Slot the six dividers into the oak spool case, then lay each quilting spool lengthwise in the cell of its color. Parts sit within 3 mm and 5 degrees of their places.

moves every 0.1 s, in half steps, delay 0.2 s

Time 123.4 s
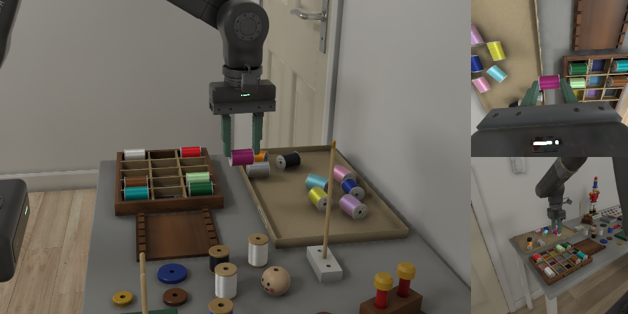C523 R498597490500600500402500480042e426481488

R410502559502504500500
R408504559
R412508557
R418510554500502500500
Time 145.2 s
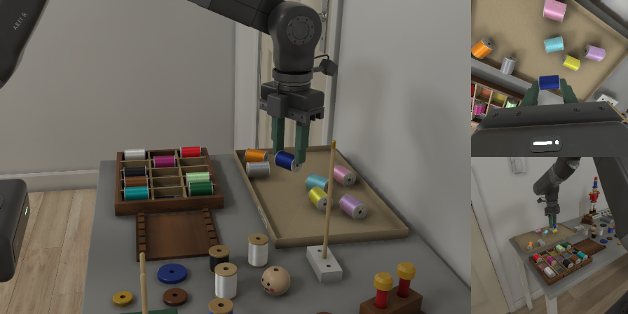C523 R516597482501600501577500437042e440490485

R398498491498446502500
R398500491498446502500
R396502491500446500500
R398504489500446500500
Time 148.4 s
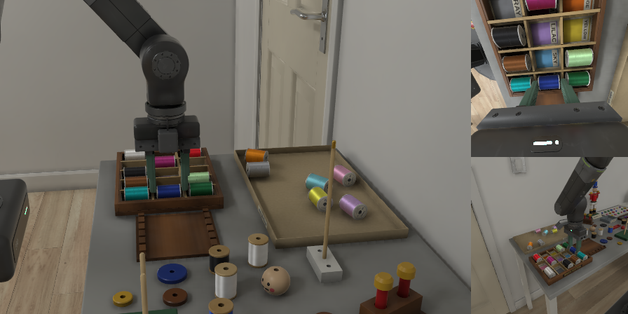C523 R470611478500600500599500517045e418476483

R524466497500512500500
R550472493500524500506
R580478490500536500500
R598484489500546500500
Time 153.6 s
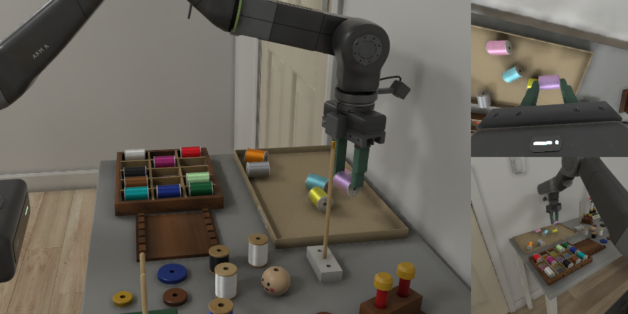C523 R545601471500600500549500413042e457506481

R397488537500456500500
R397492539500454500500
R397494537500454500500
R397496539500454502500
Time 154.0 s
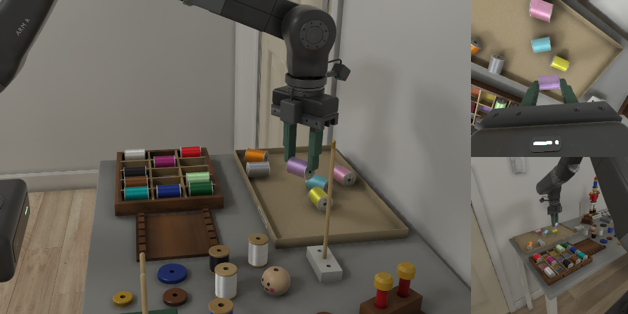C523 R524598479500600500575500434042e441491484

R397496537500454502500
R397498537500456500500
R397500537500456500500
R397502539500454502500
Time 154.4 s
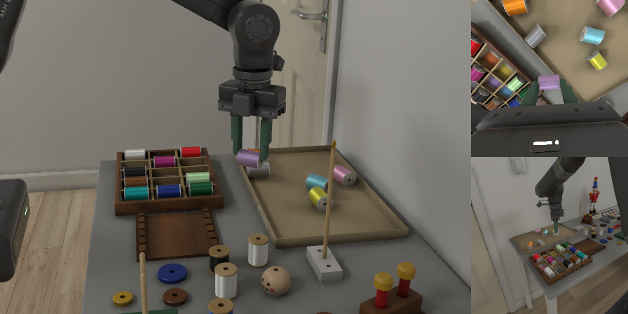C523 R502597488500600500593500463042e426481487

R399504537500454502500
R401506535500456500500
R407510533500460500500
R427514526500470502500
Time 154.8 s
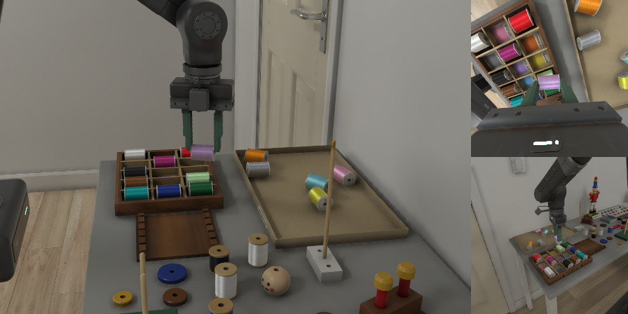C523 R480598496500600500600500496042e412475489

R453516517502480502500
R478514507502490500500
R492512502
hold
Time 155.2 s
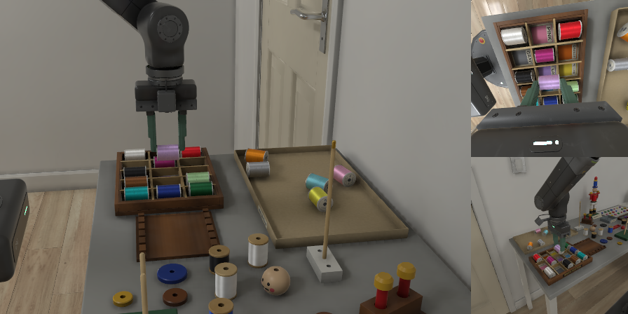C523 R467602501500600500599500517042e407473490

hold
hold
hold
hold
hold
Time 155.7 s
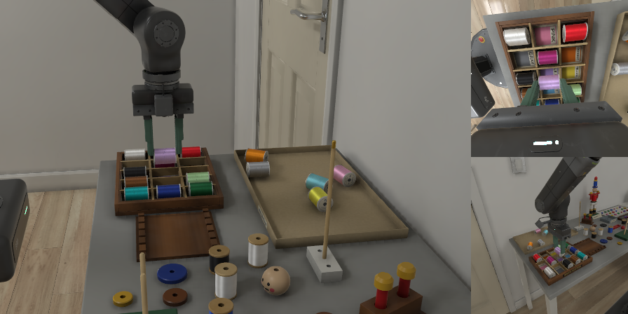C523 R466603501500600500599500517042e408473490

R500500498
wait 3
R498514500
R498528500
R500534498
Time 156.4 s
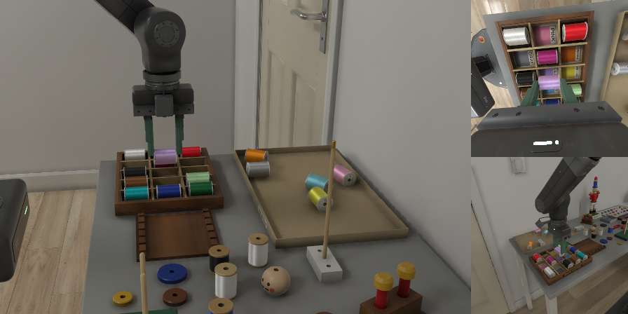C523 R466604501500600500599500517042e409474491

R500532498
R498522500
R498512500500500500503
hold
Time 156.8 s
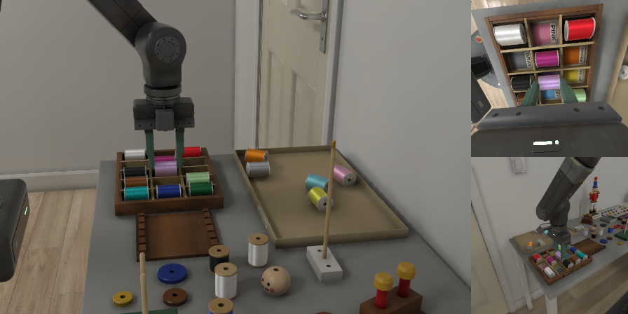C523 R466611501500600500599500517042e414476493

R500502500
hold
hold
hold
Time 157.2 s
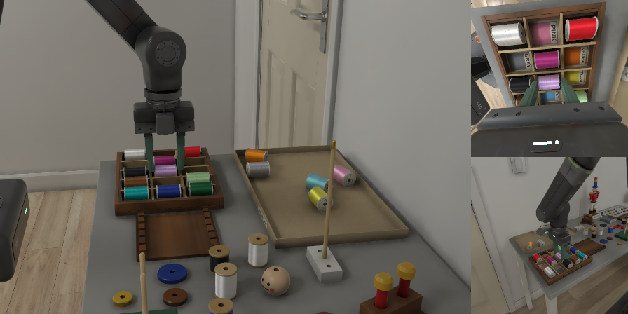C523 R467611501500600500599500517045e415476494

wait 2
R498484498
R502470498
R520466497500508500500
R542470495500516500506
R570478492500524500500
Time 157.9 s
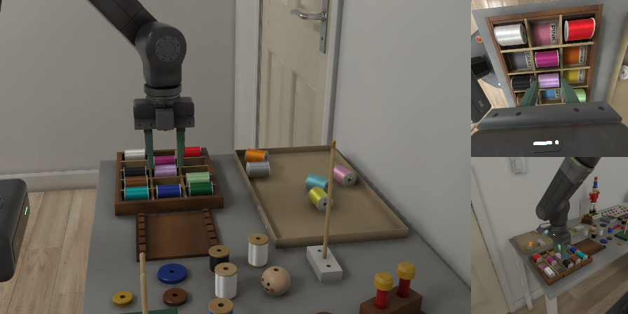C523 R467607500500600500599500516045e412475492

R590482489500532500500
R600488487500536500500
R600492487500536500500
R600496489500536500500
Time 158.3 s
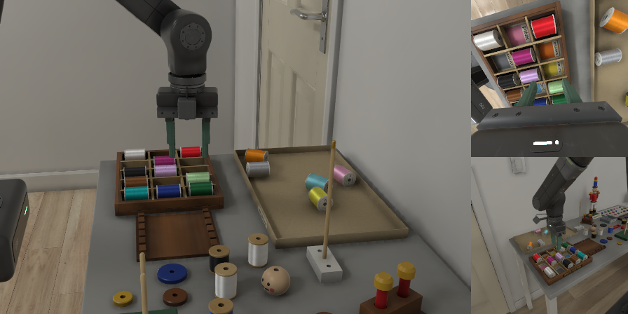C523 R484603499500600500600500496051e421479491

R600496489500536498500
R600498487500536498500
R598500487500536498500
R600502489500536500500
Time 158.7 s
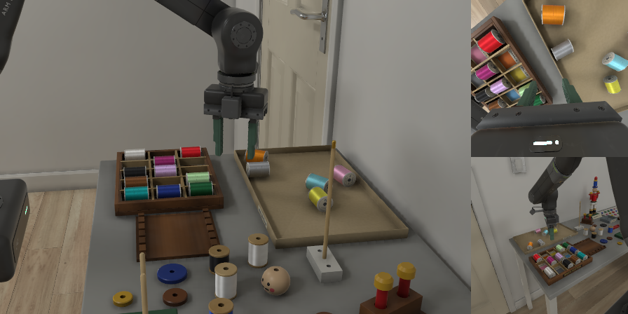C523 R506602496500600500595500470051e435487491

R600504489500536500500
R596508489500534498500
R586510490500530498500
R564514492500524498500
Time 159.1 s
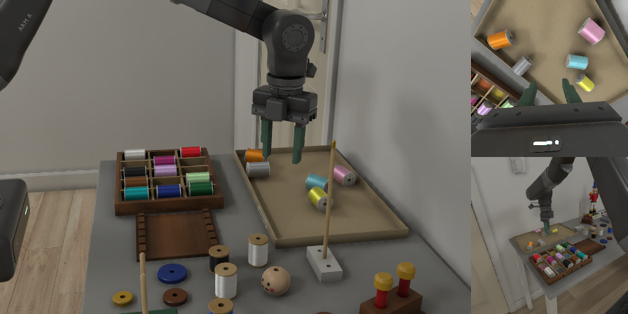C523 R528603494499600500584501445051e449499491

R542516493500516498500
R518514499
R504510500500502500500
R498506500
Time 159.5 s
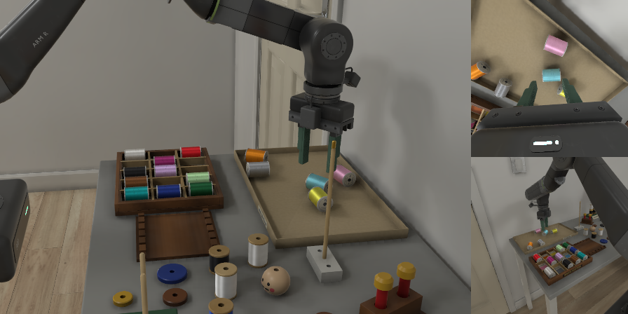C523 R541607492500600500574500433051e457508491

hold
hold
hold
hold
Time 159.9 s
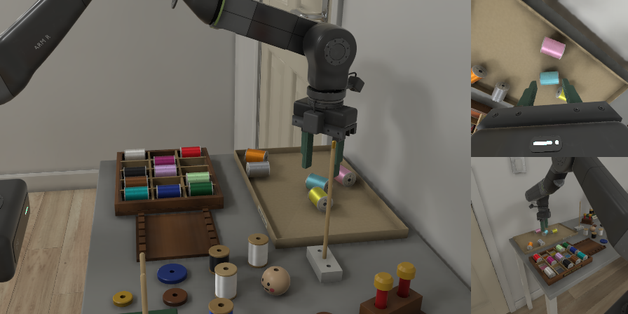C523 R540608492500600500574500433051e457508491

hold
R498498502
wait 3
R498512500
R500524502
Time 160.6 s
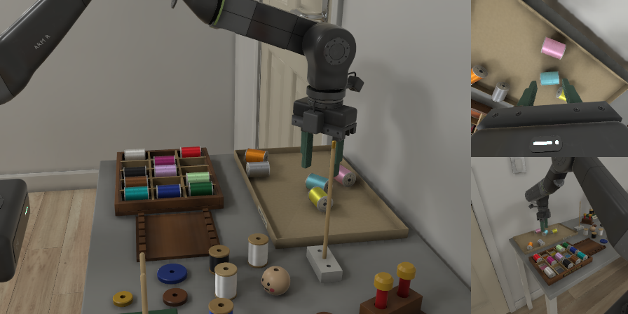C523 R540608492500600500574500433051e457508491

R500526502
R498516502
hold
R498502500
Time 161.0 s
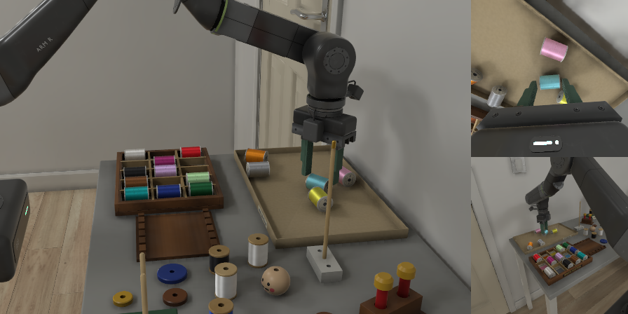C523 R541613493500600500574500433051e459510492

R500500498498502500488
hold
R498498500500500500500
hold
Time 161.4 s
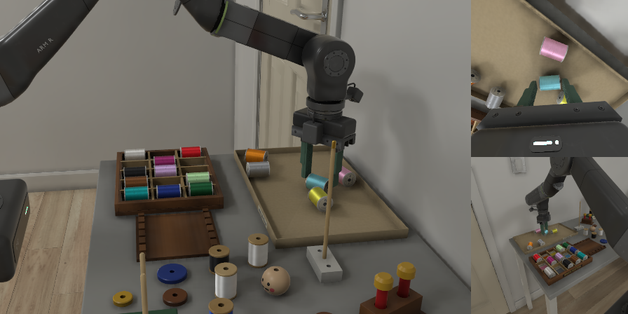C523 R541613493500600500573500432051e459511492

hold
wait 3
R498484500
R498470500
R498458500
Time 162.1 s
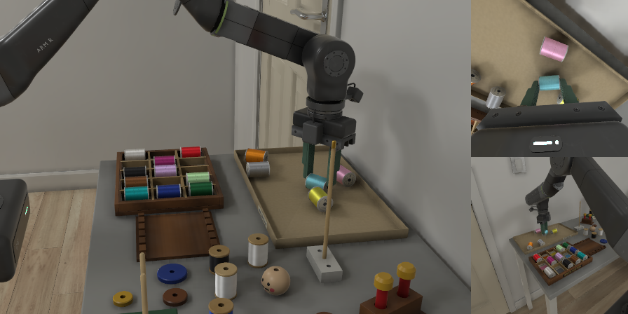C523 R541613493500600500573500432042e459510492

R496454500500498498500
R478454499500492498500
R454462499500484500500
R428470498500476500500
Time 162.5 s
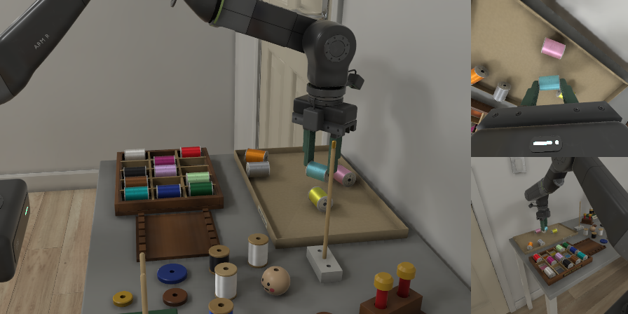C523 R540604492500600500574500433042e454505491

R410478495500468500500
R400484495500464502500
R398490495500464502500
R398494495500464500500
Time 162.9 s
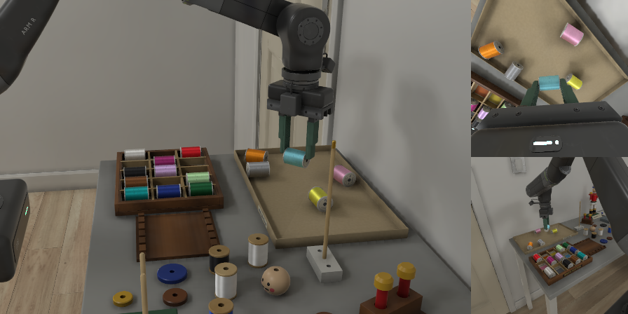C523 R524599492501600500586499449042e441492490

R398494495500464500500
R398496495500464502500
R400498495500464502500
R400502495500464500500
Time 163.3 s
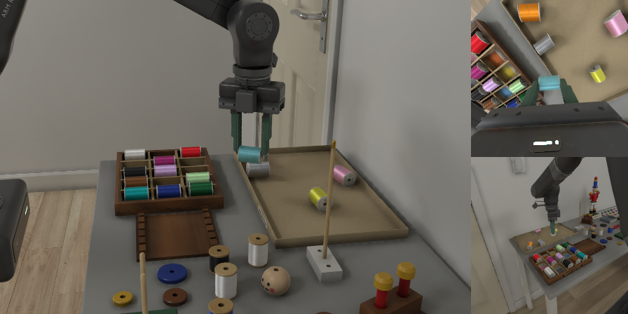C523 R502597491501600500597499474042e427481488

R400504495500464500500
R402506495500466502500
R410510495500468502500
R432514498500476500500
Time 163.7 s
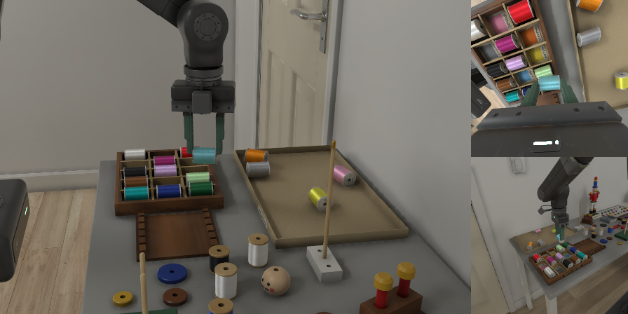C523 R481598490500600500600500501042e413474486

R458516499500486500500
R482516499500492500500
R494512500
R498506498
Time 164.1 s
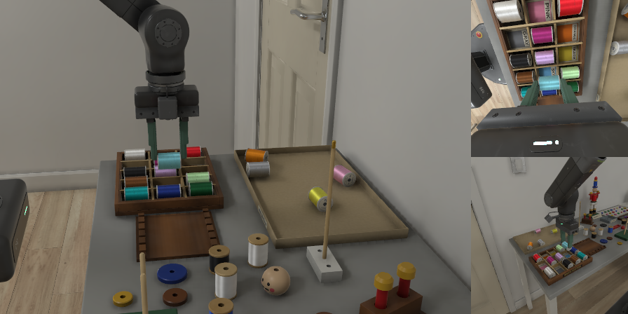C523 R468601489500600500599500517042e408473486

hold
hold
hold
R500514502
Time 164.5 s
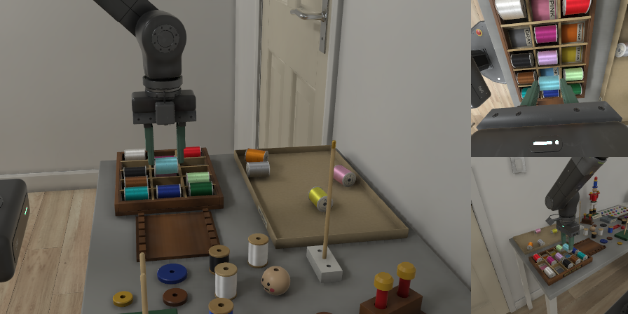C523 R468603489500600500598500517042e409473486

R500528502
R500534502
R498532500
R500522500
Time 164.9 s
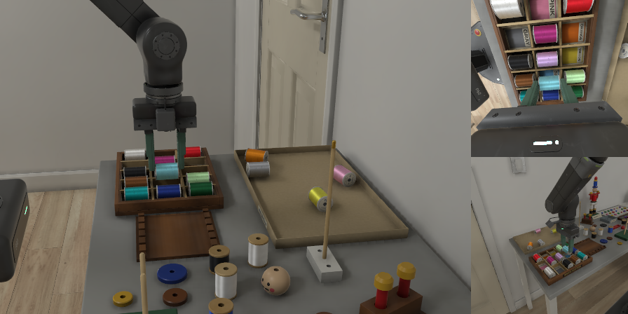C523 R468608490500600500598500517042e413475487

R500514500500502500510
R498506500500502500503
R498500500500500500500
R498498500
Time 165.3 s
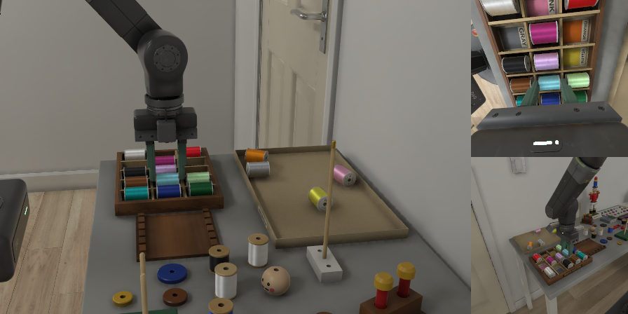C523 R468611490500600500599500517042e416476489

hold
hold
hold
hold
hold
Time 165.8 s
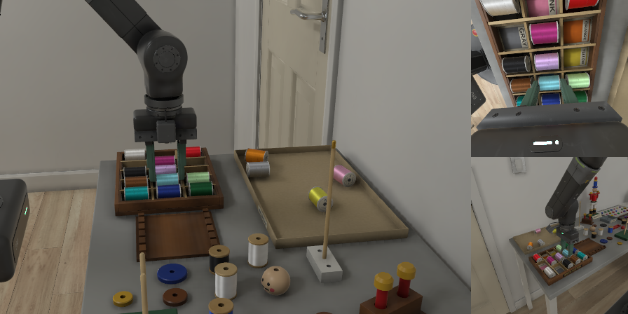C523 R468611490500600500599500517045e416476489

hold
R500484500
R504470498500502500500
R524464495500516500500
R550468489500532500506
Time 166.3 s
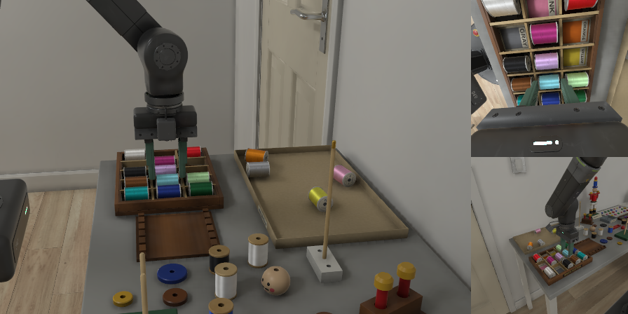C523 R469608490500600500599500516045e414475488

R578476484500548500500
R601484479500560500500
R611490477500566500500
R611492479500568500500
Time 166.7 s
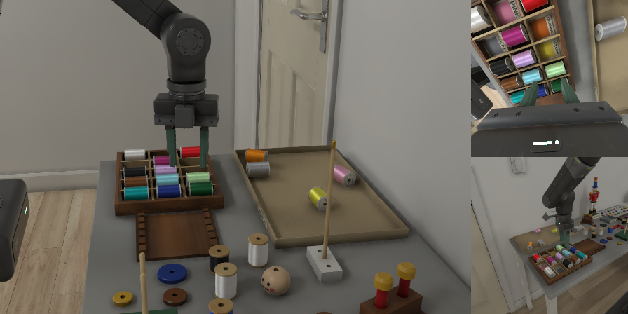C523 R484603487500600500599500483051e420478486

R609494479500568498500
R609498477498566498500
R609502477500566500500
R609504479500566500500
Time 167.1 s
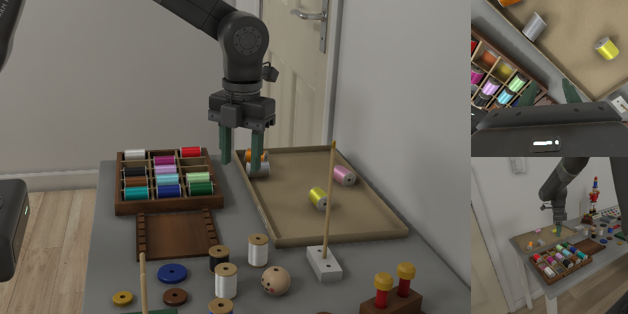C523 R509602482500600500578500438051e436487485

R607506479500566498500
R601510481500562498500
R576516484500548498500
R548518489500532498500
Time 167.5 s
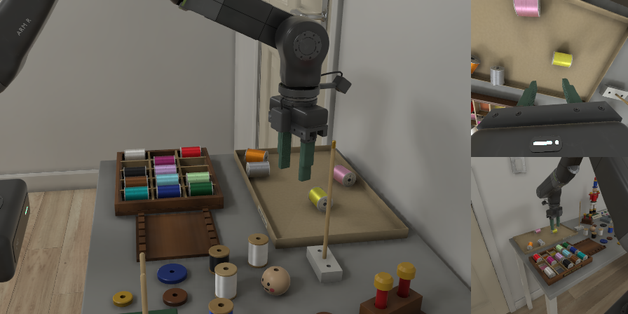C523 R534604477499600500536500407051e451500484

R522514497
R506510500500504500500
hold
hold
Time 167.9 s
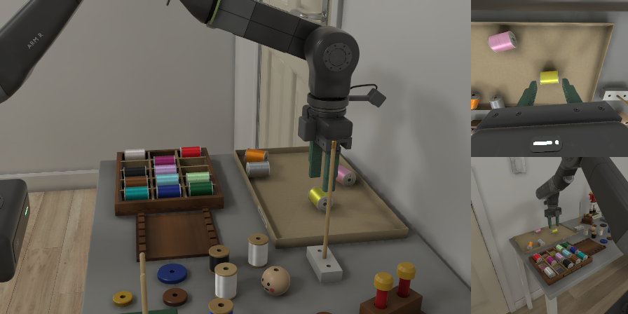C523 R539607476500600500526500403051e457506483

hold
R498514502
R500528502
R500526502
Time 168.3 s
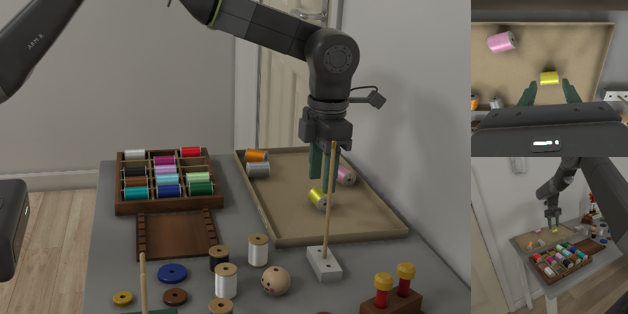C523 R539608476500600500526500403051e457506483

R498516500
R498508500
R498502500
hold
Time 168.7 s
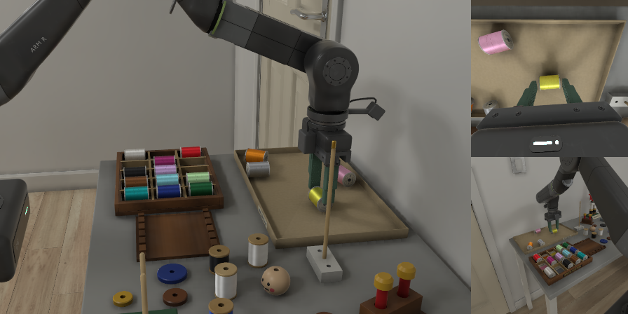C523 R539613476500600500526500403051e459508483

R498498500500500498488
hold
hold
hold
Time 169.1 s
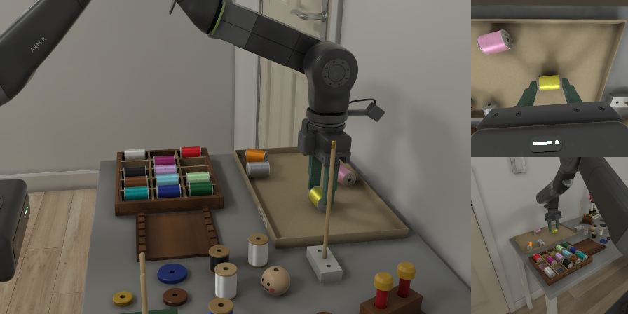C523 R539613476500600500526500403051e458508483

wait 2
R498486500
R498470500
R498456500
R494452502500498500500
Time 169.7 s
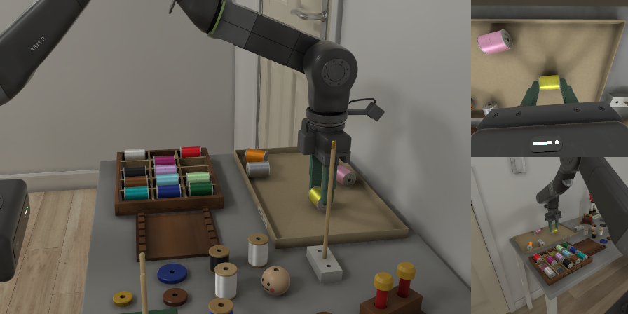C523 R539611476500600500526500403042e458507483

R476454511500484500500
R453460523498468500500
R431468532498450500500
R413478539500438502500
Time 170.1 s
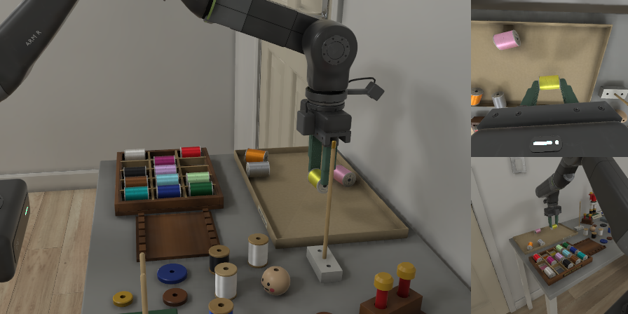C523 R536602478500600500534500406042e451500484

R407486543500434502500
R407490541500434500500
R407494541500434500500
R407496541500434502500
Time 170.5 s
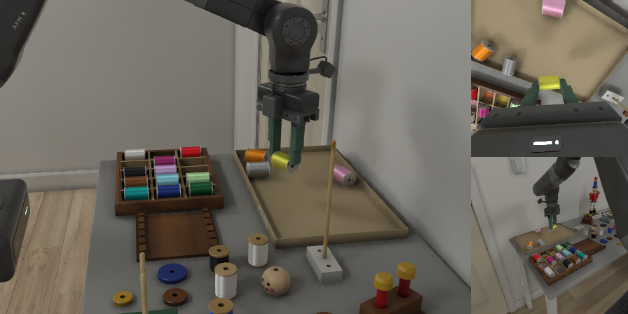C523 R518598486500600499572499430042e437488487

R407500541500432502500
R407504541500434500500
R409506541500436500500
R415510538500438502500
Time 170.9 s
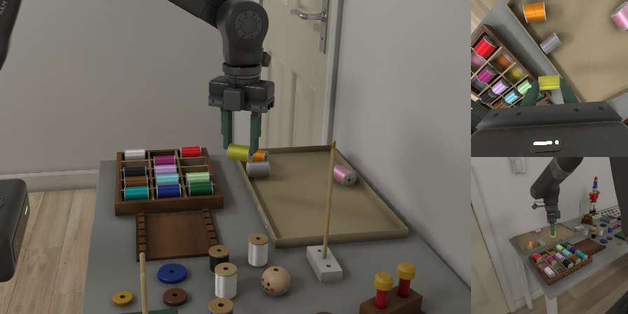C523 R498598495500600500596500474042e424480490

R435516528500452502500
R457518519502470500500
R480516509502486500500
R492512502
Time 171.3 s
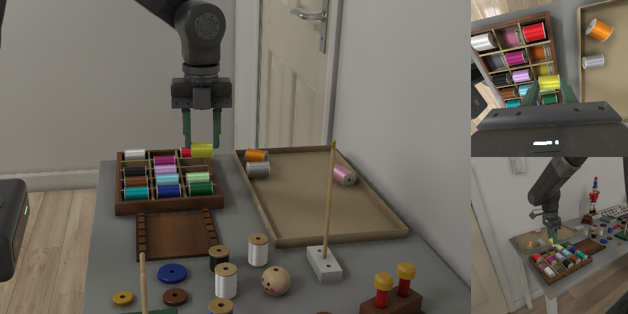C523 R482601502500600499599500513042e417477492

hold
R500500500500500500500
hold
hold
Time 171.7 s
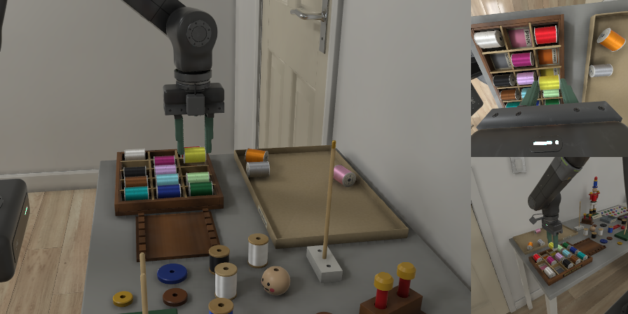C523 R480603503500600500599500517042e417477493

R498514498
R498528498
R498534498
R500530500
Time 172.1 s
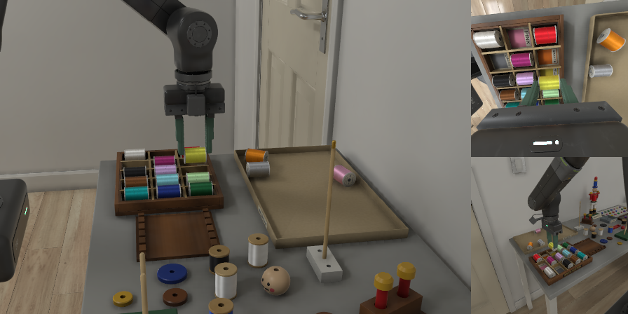C523 R480605503500600500599500517042e419479494

R498522500
R498512500500500500510
R498504498500500500503
hold
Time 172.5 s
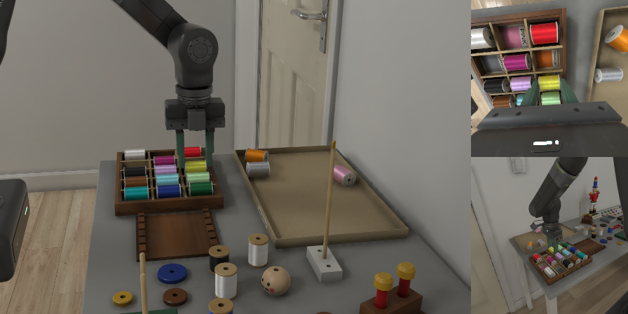C523 R481611503500600500599500517042e423481495

hold
hold
hold
hold
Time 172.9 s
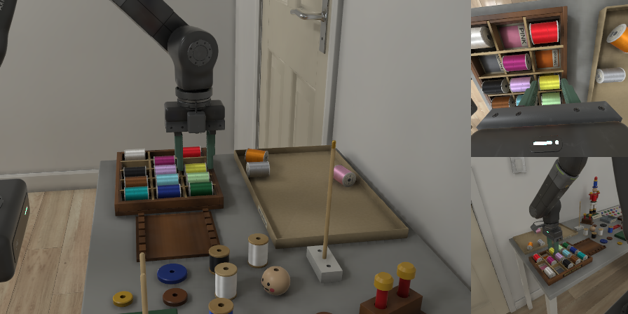C523 R481611503500600500599500517045e423481495

hold
R498484500
R502470500500502500500
R520464501500512500500
R542470499500522500506
R568478498500536500500
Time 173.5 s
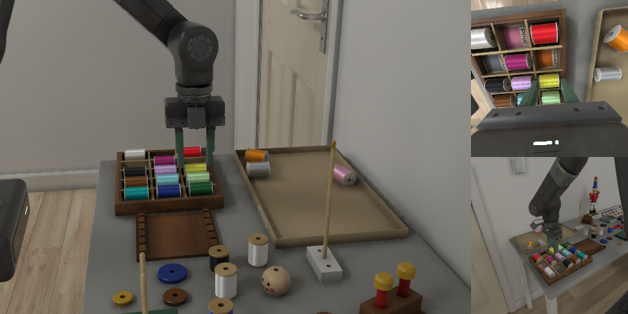C523 R481607503500600500599500515045e421479494

R588484499500548500500
R598488499500552498500
R600490499500554498500
R600492499500554500500
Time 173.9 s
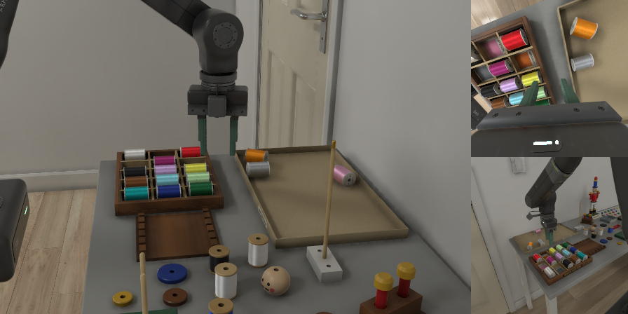C523 R497603503500600500599500486051e430484494

R600496497500552500500
R598498499500552498500
R598500499500554498500
R598502499500554498500
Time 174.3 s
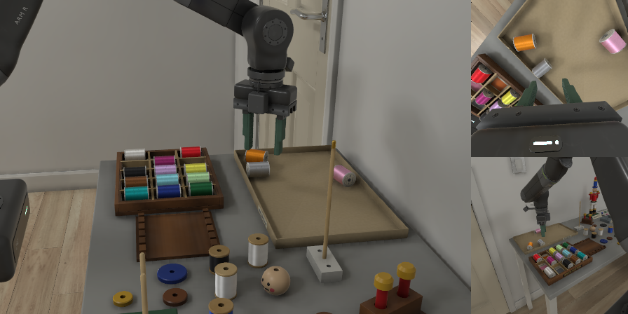C523 R519602503499600500586500449051e443495495

R598506497500552498500
R596508499500550498500
R588510499500546500500
R564514500500536500500
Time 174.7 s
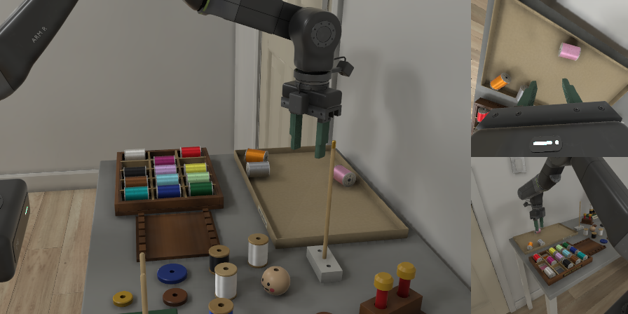C523 R541603502500600500559500419051e457510496

R540516499500524498500
R518512501
R506510498
R500504500
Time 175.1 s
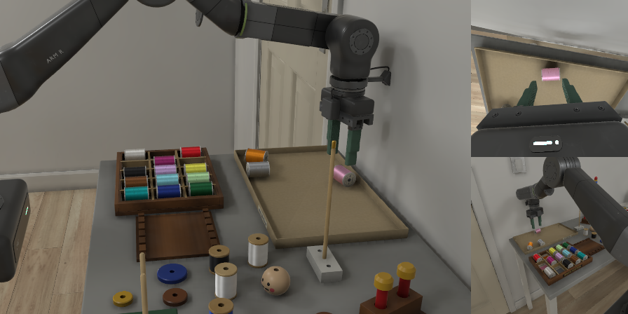C523 R553606502500600499539500408051e465521497

hold
hold
hold
R498514500
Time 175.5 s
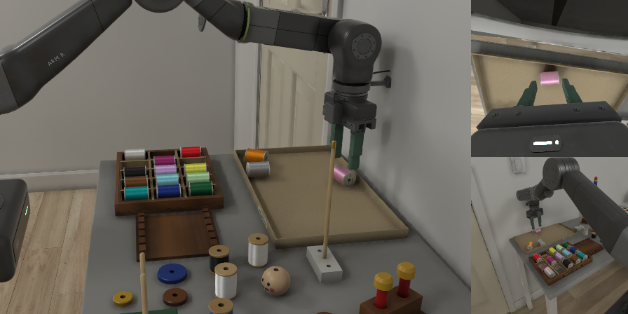C523 R554607502500600500539500408051e465522497

R500526500
R500528500
R498516498
R496506498
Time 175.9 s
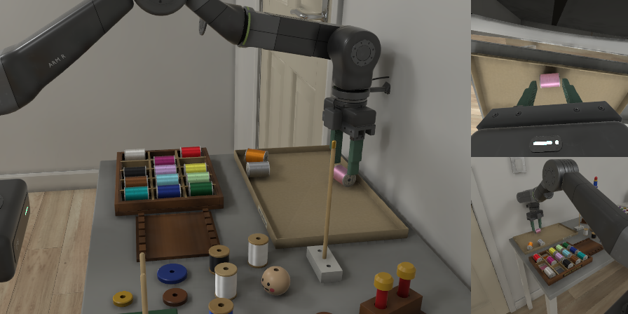C523 R554612503500600499539500408051e466524497

R498500500
hold
R498498500500500500488
hold
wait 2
